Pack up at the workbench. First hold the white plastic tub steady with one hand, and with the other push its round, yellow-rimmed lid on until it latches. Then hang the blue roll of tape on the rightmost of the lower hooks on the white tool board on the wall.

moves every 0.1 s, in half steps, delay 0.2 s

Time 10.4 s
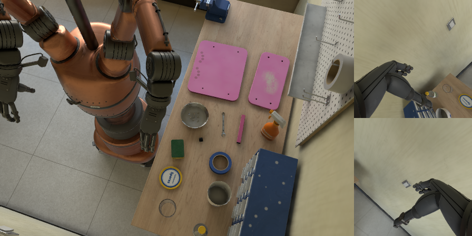C566 R385700353500600500469500405081t513490603i518589604m503590605r489590602e352668442 L479703332501600500531500595081t513510603i518411604m503411605r489410602e467670426

hold
Lt500501500i500498500
Lt500507497i500492496m500495498r500498499
Lt500513493i500486492m500490494r500492496
Lt499517489i500481487m500483488r500488493
Lt500515488i500485489m500487490r500483488
Lt500508493i500491492m500491493
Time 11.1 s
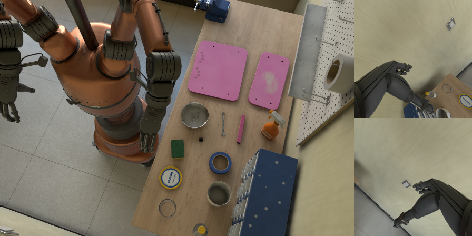C566 R385700353500600500469500405081t513490603i518589604m503590605r489590602e352668442 L479703332501600500531500595081t512522597i518399598m503401599r489403598e467670426

Li500496495m500494495r500492493
Lt500501498m500496497r500496497
Li500499499
R500504500 L500504500r500499499
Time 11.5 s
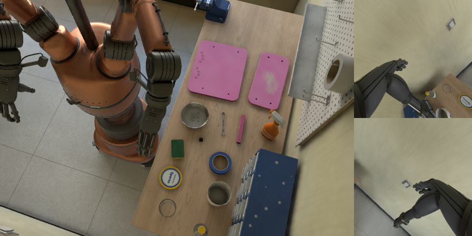C566 R385700353500600500469500405081t513490603i518589604m503590605r489590602e352668442 L479703332501600500531500595081t512530590i518391590m503391592r489390589e467670426

R500514500e500514500 L500514500e500514500
R500526500e500530500 L500526500e500530500
R500538502e500540500 L500538500e500540500
R500548500e498542502 L500548500e500542502
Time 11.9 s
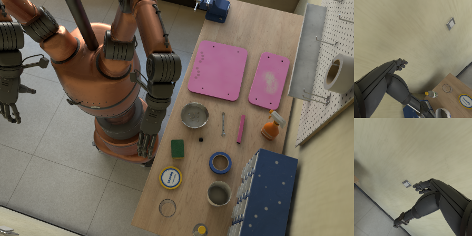C566 R385703353500600500469500405081t513490603i518589604m503590605r489590602e352671442 L479706332501600500531500595081t512531589i518390590m503390591r489389588e467673426

R498552500e498542502 L500552502e501542504
R498546502e498542500 L498546502e500542502
R500540502e500542500 L498540502e500542500
R500540500e502542500 L500538500e500542498
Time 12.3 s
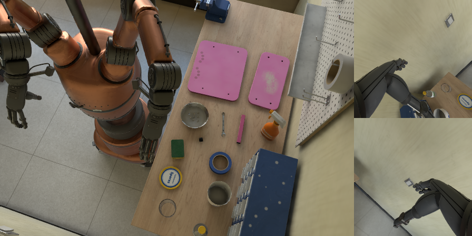C566 R385713353500600500469500405081t513490603i518589604m503590605r489590602e351678442 L479716332501600500531500595081t512531589i518390590m503390591r489389588e467680427

R502540500e502542500 L500540500e500542498
R500542500e500542500 L500542500e500542500
R500540500e500542500 L500540500e500542500
R498540500e500542500 L500540500e500542500
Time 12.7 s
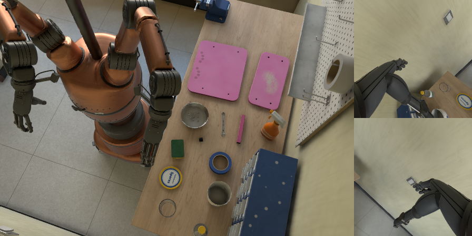C566 R385723353500600500469500405081t513490603i518589604m503590605r489590602e351690442 L479726332501600500531500595081t512531589i518390590m503390591r489389588e467692427

R500540502e500542500 L500542502e500542500
R500540500e500542500 L500540500e500542500
R500534500e500542498 L500532500e500542498
R500522500e502536498 L498522500e500536498
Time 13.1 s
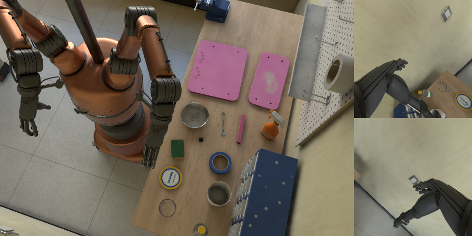C566 R385732353500600500469500405081t513490603i518589604m503590605r489590602e351699442 L479735332501600500531500595081t512531589i518390590m503390591r489389588e467701426

hold
R500500502
hold
hold
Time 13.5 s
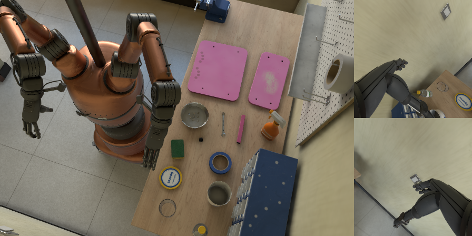C566 R385735353500600500469500405081t513490603i518589604m503590605r489590602e352703442 L479738332501600500531500595081t512531589i518390590m503390591r489389588e467705426

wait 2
L496504501500500502500
L482510499501500506500
L465520496502502510500
L455536483500500514500
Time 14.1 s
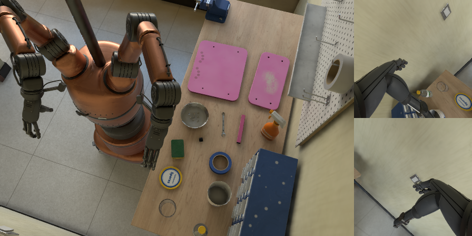C566 R385735353500600500469500405081t513490603i518589604m503590605r489590602e352703442 L478738332500600500531500595081t512531589i518390590m503390591r489389588e467705426

L457556460499492520500
L460576440498484525500
L462596429496476527500
L465612431499470529500
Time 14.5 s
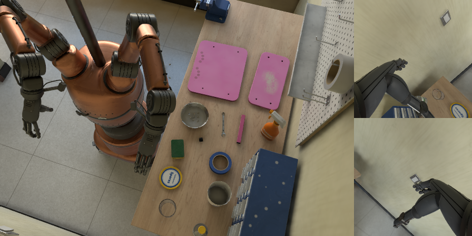C566 R385735353500600500469500405081t513490603i518589604m503590605r489590602e352703442 L470746328489599500529503596081t512531589i518390590m503389591r489389588e467706424

L470626438503462530500
L478638451504454528500
L486652466508448525500
L499660484513444520500
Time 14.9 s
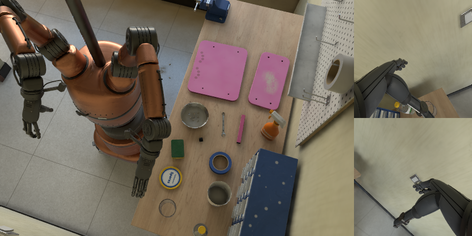C566 R385735353500600500469500405081t513490603i518589604m503590605r489590602e352703442 L461773312467594495502506600081t512531589i518390590m503389591r489389588e467710409

L518664501516440510500
L535666517518438499500
L552658534519440491500
L563646551520444483500
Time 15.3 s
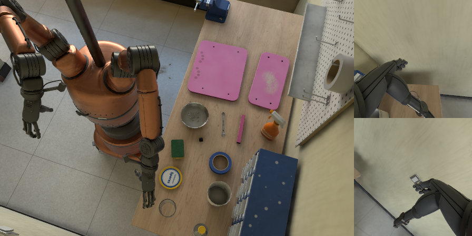C566 R385735353500600500469500405081t513490603i518589604m503590605r489590602e352703442 L461804309459591489465496594081t512531589i518390590m503389591r489389588e468716399

L567628564520450474500e491546443
L564608573522456472500e490544449
L557586576520464472500
L548564569518472475500
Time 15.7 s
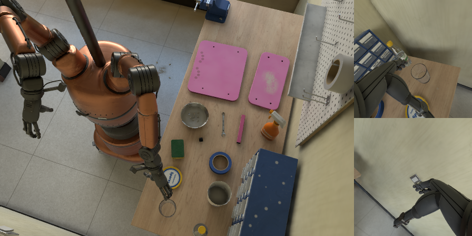C566 R385735353500600500469500405081t513490603i518589604m503590605r489590602e352703442 L476839321478597489426491567081t512531589i518390590m503389591r489389588e467728383

L538546559515478477500
L527528542509486482500
L516514526506492489500
L506506511
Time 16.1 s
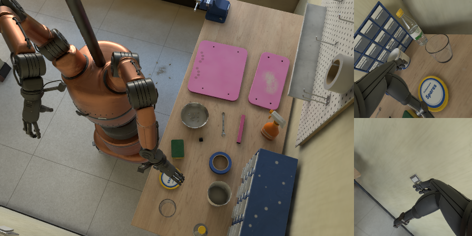C566 R385735353500600500469500405081t513490603i518589604m503590605r489590602e352703442 L485851334495600497414497551081t512531589i518390590m503389591r489389588e465733377

hold
hold
hold
Lt502495507i504495497m500505507r497500502
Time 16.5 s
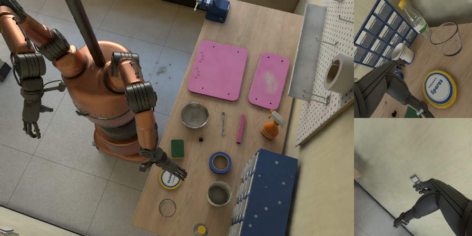C566 R385735353500600500469500405081t513490603i518589604m503590605r489590602e352703442 L488853337500600500412500548081t512531589i518390590m503389591r489389588e464735376

Lt502493508
Lt500492507i503495496m500506507r498499502
Lt499495504i501496497m500503505r499497499
Lm500500503r499496498
Lt500499501m500497501r499495497
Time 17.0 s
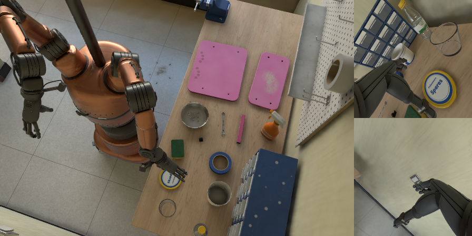C566 R385735353500600500469500405081t513490603i518589604m503590605r489590602e352703442 L488853337500600500412500548081t513523597i522383585m503395599r486387589e464735376

Lm500495499r500495497
Lm500494498
Lm500495498r500499499
Lr500500499
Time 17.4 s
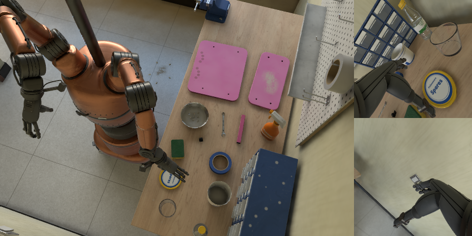C566 R385735353500600500469500405081t513490603i518589604m503590605r489590602e352703442 L488853337500600500412500548081t513520599i522382584m503391599r486381585e464735376

Lr500498498
Lr499496496
L500502500i500499498r500499499
L498514500r500499499
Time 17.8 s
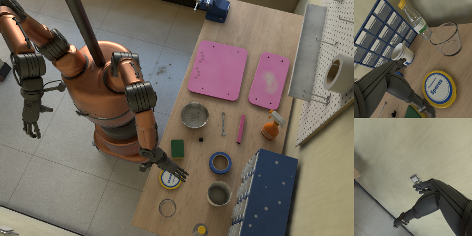C566 R385735353500600500469500405081t513490603i518589604m503590605r489590602e352703442 L488853337500600500412500548081t513521599i522382584m503387598r486381585e464735376

L496532499r500499499
L491554497i500499498
L489572498i500499498r500499499
L492576499r500499499
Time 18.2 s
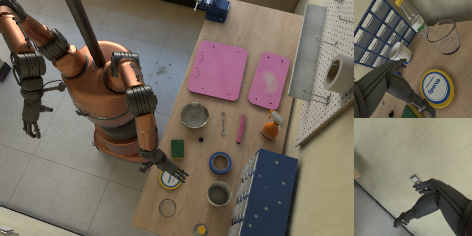C566 R385735353500600500469500405081t513490603i518589604m503590605r489590602e352703442 L487858337500600500412500548081t513521599i521383585m503387598r486379584e465738374

L492570499i501499498e510564474
L496556501r500499499
L498542500i500499498r500499499
L500530500
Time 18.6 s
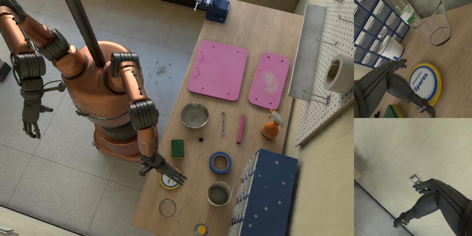C566 R385735353500600500469500405081t513490603i518589604m503590605r489590602e352703442 L485875337500600500412500548081t513521599i522384587m503387598r486378582e466754366

L500522502i500499498r500499498
L500510502
Li500499498
Lt500501500m501500501r500499498
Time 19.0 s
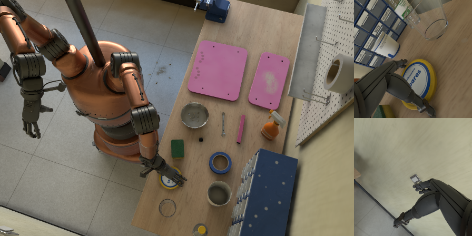C566 R385735353500600500469500405081t513490603i518589604m503590605r489590602e352703442 L485880337500600500412500548081t513522599i521385588m503387598r486379583e466759365

Li500499499r500499498
Lt499500500
Lt500499500m500501500r500499498
L500502500t501494503m499503502r500499498
Lt501493503m499504502
Lr500499498
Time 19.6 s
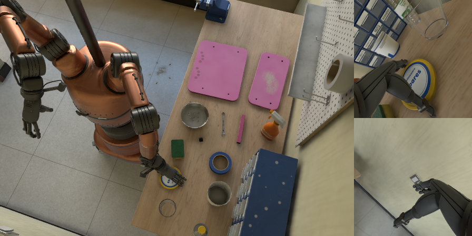C566 R385735353500600500469500405081t513490603i518589604m503590605r489590602e352703442 L485879337500600500412500548081t514521599i521386589m504387598r486381585e466759365

Lm499504502
Lr500499498
Lt500495502m500503502r500499499
hold
Lt500496502
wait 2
L500500500r500499499
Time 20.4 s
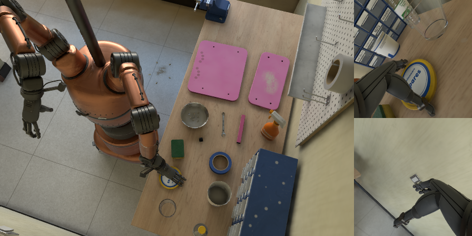C566 R385735353500600500469500405081t513490603i518589604m503590605r489590602e352703442 L485879337500600500412500548081t514519600i521386589m503388599r486382586e466759365

hold
L502498500
L502496500m500502501r500499499
L500488500r500499499
L500476500t500497501
L504456499t499498501m501503502r500499499
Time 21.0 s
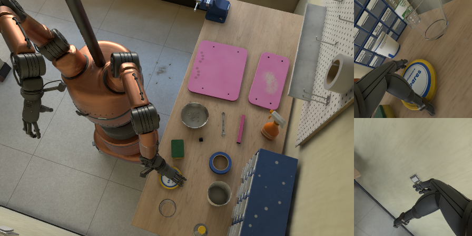C566 R385735353500600500469500405081t513490603i518589604m503590605r489590602e352703442 L485879337500600500412500548081t514518600i521386589m503388599r486380585e466758365

L510438496
L517420493500502500500t498498501r500499499
L527410490500504500500m500502501r500499499
L538408486500504500500
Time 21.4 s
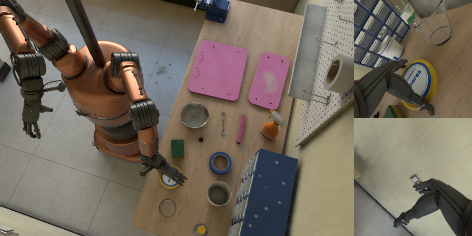C566 R385735353500600500469500405081t513490603i518589604m503590605r489590602e352703442 L487868336500600500412500548081t513518600i521386589m503389600r486379584e466746369

L546414483500504500500
L559432476500504500500
L573452474500504500500
L582474469500506500500
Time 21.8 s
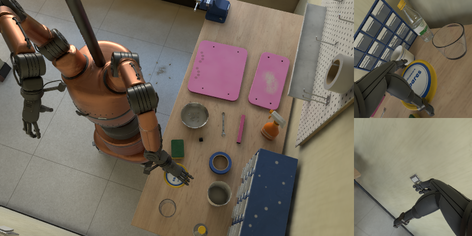C566 R385735353500600500469500405081t513490603i518589604m503590605r489590602e352703442 L494851333500600500414500550081t512518600i521386589m503388599r486379583e466735376

L586488468e524520496
L588498468500504500500e520530487
L586500468500504500500e506538477
L576500470500504500500e511538480
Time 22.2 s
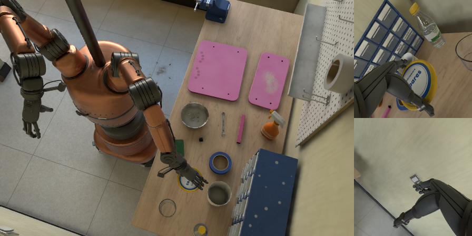C566 R385735353500600500469500405081t513490603i518589604m503590605r489590602e352703442 L511844327500600500415500553081t512518600i521386589m503388599r486379583e469735378

L565498473498504498500e543530503
L567498475498504498500
L575496474
L575496474500504500500
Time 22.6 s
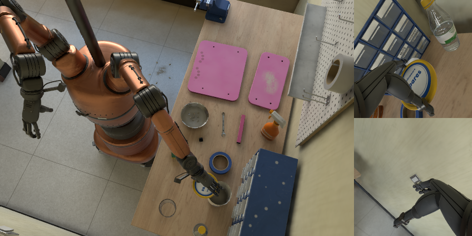C566 R385735353500600500469500405081t513490603i518589604m503590605r489590602e352703442 L527845321500600500417500556081t512518600i521386589m503388599r486379583e474742376

L560496480
L539498488
L515498494
hold
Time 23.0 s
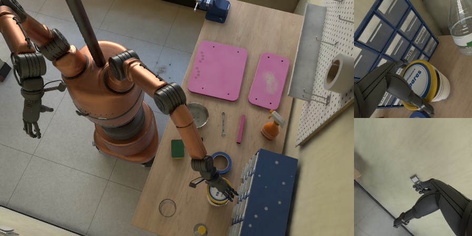C566 R385735353500600500469500405081t513490603i518589604m503590605r489590602e352703442 L543844315500600500418500557081t512518600i521386589m503388599r486379583e492752383

hold
hold
L500500500
hold
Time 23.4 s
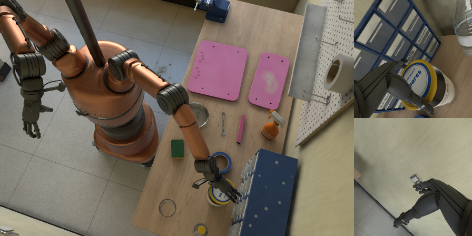C566 R385735353500600500469500405081t513490603i518589604m503590605r489590602e352703442 L544844315500600500418500558081t512518600i521386589m503388599r486379583e492753383

hold
L496510499501500506500
L493522497502500510500
L496528499502500512500
L496526499502500510500
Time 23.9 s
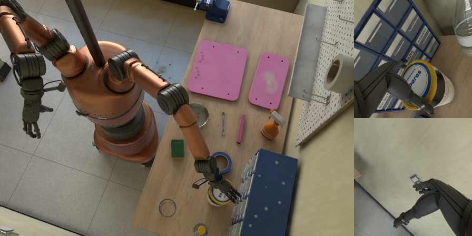C566 R385735353500600500469500405081t513490603i518589604m503590605r489590602e352703442 L543845314498600501418498558081t512518600i521386589m503388599r486379583e493754383

L498518500
L498512500500500502500
L498506500
L496504503
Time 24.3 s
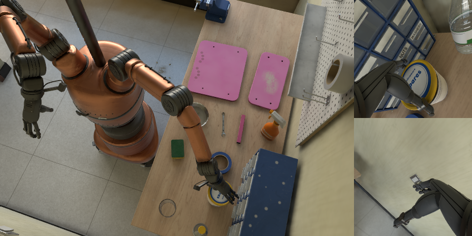C566 R385735353500600500469500405081t513490603i518589604m503590605r489590602e352703442 L542851314492600502419492557081t512518600i521386589m503388599r486379583e496759384

L494504503498500498500
L496504503495500497500
L498506502495500493500
L498506500494500491500
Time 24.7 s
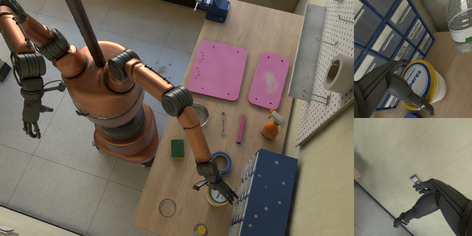C566 R385735353500600500469500405081t513490603i518589604m503590605r489590602e352703442 L542852314492600501419493558081t512518600i521386589m503388599r486379583e495759383

hold
hold
L500500502500500498500
hold
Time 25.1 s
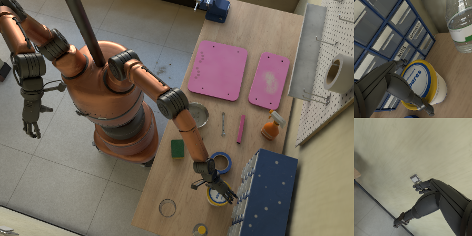C566 R385735353500600500469500405081t513490603i518589604m503590605r489590602e352703442 L541853314497600498418499558081t512518600i521386589m503388599r486379583e492758380

L498498500
hold
hold
hold
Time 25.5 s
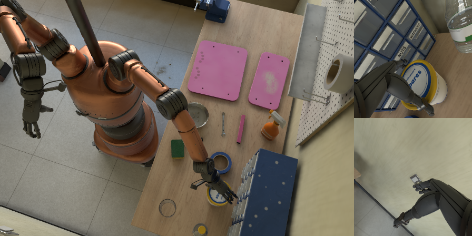C566 R385735353500600500469500405081t513490603i518589604m503590605r489590602e352703442 L541853314497600498418499558081t512518600i521386589m503388599r486379583e491757380

Lt500499500m500501500r500499499
Lt499500500i500499500m500500501r500500499
L502498500t500502499i500498498m500498498r500498498
L502496500t500505497i500496496m500496496r500497496
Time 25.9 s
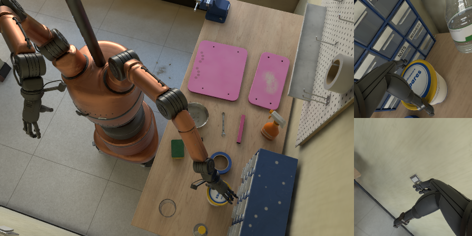C566 R385735353500600500469500405081t513490603i518589604m503590605r489590602e352703442 L542853314497600498418499558081t512518600i521386589m503388599r486378582e491757380

L502494500t500508495i499497496m500496493r501499498
L502494498t499511491i498497495m500495489r503502499
L502494500498500502500t499509491i497501500m500497493r503505503
L502494502496500503500i498505504m500503498r502507505
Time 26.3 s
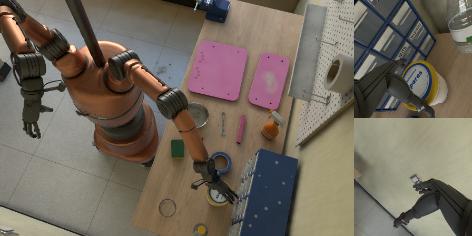C566 R385735353500600500469500405081t513490603i518589604m503590605r489590602e352703442 L542853314498600498419499558081t512525596i521383585m503384594r486377580e492757380

L505486507492498503500t500502497i499507505m500505501r501508505
L506478513485496506500t502500499i499505504m500505502r501506504
L509476519478494512500i499503502m500503501r501504502
L508484525472494515500t501500500
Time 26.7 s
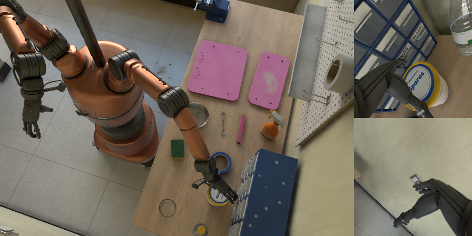C566 R385735353500600500469500405081t513490603i518589604m503590605r489590602e352703442 L543851314496600495418500558081t511531589i518387588m503386590r489385585e492756382

L508494527470494515500r500501501e487486496
L506500523468492515500
L508504525468492515500
L506504525468492515500
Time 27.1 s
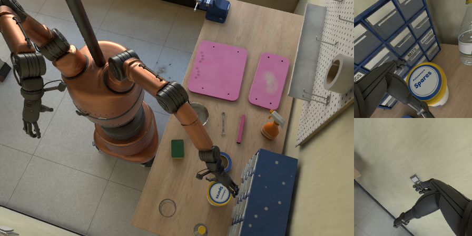C566 R385735353500600500469500405081t513490603i518589604m503590605r489590602e352703442 L544848319487596475416502554081t513531589i518390589m503389591r490388587e491751383

L506506525468492515500
L505508521468492515500
L505512517468494517500
L505514515468494517500
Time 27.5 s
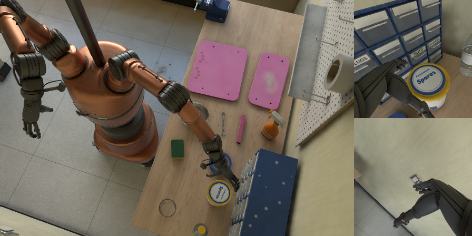C566 R385735353500600500469500405081t513490603i518589604m503590605r489590602e352703442 L545848323478585452412504547081t513531589i518390589m503389591r490389587e494753385

L504520514468492515500
L502522510468492515500
L501528504468492515500
L500532500470492515500
